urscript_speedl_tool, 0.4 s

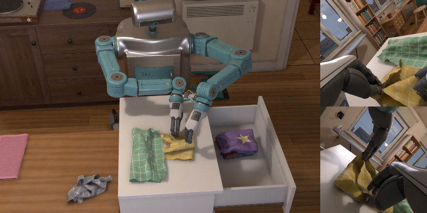R 48 1363 1420, -3 89 -46, -21 -45 -87, 11, tips 16 32 124, 21 59 125, 4 57 125. L 96 1316 1332, -14 99 -8, 37 13 92, 0, tips 15 -38 125, 21 -50 125, 4 -49 126. Base. Camera 1600, -1 65 76, 100 2 0

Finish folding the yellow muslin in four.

speedl(in_tool([0.000, 0.000, 0.000, 0.00, 0.00, 0.00]), a=5) # right
rq_move(255) # right
set_thumb([-0.002, 0.009, 0.000]) # right
set_index([0.000, -0.014, 0.000]) # right
set_middle([0.000, -0.015, 0.000]) # right
speedl(in_tool([0.000, 0.000, 0.000, 0.00, 0.00, 0.00]), a=5) # left
rq_move(255) # left
set_thumb([0.000, 0.000, 0.000]) # left
set_index([0.000, 0.000, 0.000]) # left
set_middle([0.000, 0.000, 0.000]) # left
set_base([0.000, 0.000, 0.000])
